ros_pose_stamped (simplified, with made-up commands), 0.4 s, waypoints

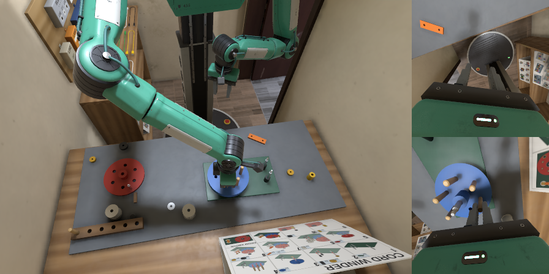R 591 -55 107, 0 0 -100, 97 -25 0, 10. L 245 29 182, 0 0 -100, -55 -83 0, 44. Base. Camera 878 -198 851, -54 14 -83, 24 97 0
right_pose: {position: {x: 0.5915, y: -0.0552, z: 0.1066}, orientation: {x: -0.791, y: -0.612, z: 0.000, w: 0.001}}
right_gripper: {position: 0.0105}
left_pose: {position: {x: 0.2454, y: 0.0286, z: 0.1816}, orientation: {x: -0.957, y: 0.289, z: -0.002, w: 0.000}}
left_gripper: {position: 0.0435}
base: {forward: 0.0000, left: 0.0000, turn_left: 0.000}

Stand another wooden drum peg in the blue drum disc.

right_pose: {position: {x: 0.5916, y: -0.0550, z: 0.0997}, orientation: {x: -0.791, y: -0.612, z: -0.002, w: 0.004}}
right_gripper: {position: 0.0255}
left_pose: {position: {x: 0.2454, y: 0.0287, z: 0.1816}, orientation: {x: -0.957, y: 0.289, z: -0.002, w: 0.000}}
base: {forward: -0.0001, left: 0.0001, turn_left: 0.000}
